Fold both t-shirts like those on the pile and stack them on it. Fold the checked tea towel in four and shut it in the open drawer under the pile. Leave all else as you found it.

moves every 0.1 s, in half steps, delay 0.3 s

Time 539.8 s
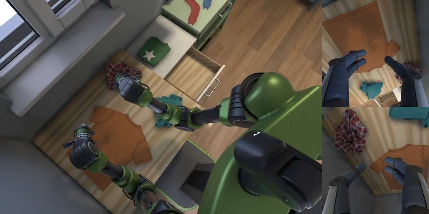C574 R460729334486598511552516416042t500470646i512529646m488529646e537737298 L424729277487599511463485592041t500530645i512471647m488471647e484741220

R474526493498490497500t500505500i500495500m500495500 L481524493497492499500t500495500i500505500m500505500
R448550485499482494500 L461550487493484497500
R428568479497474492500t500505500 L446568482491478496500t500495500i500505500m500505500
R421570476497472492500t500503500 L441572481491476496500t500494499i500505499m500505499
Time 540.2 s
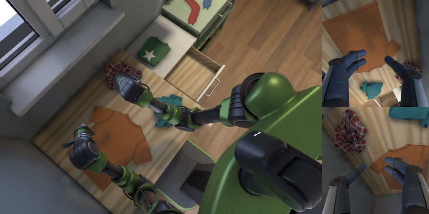C574 R460729334486598511552516416042t500470646i512529646m488529646e537737298 L424729277487599511463485592041t500530645i512471647m488471647e484740219

R421570476496472493500t500509497i500493498m500493498 L441570481492476498500t500499500i500501500m500501500
R424570477496474493500t500503500i500498500m500498500 L441570481492476498500i500501500m500501500
R424570477496474493500t500499500 L441570481492476498500
R422570478496472493500i500502501m500502501 L442570482492476498500
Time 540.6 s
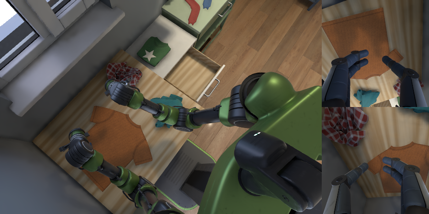C574 R448740331490599507565512425031t500476645i512524646m488524646e535736298 L415740274488599504451491587029t500523645i512477646m488477646e485741218

R421570476496472493500 L442570482492476498500
R424570477496472493500 L442570482492476498500
R427568477496472493500 L443568481492476498500
R433566480496474493500 L447566484492478498500
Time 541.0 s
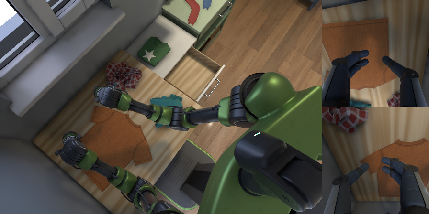C574 R434753327495600503577506436028t500477645i512522646m488522646e529733298 L404753270490599497439496579030t500524645i512477647m488477647e484741217

R443560484497482495500 L457560487494484499500
R455554488 L463556490
R466550491 L469548491
R472546494 L474546493
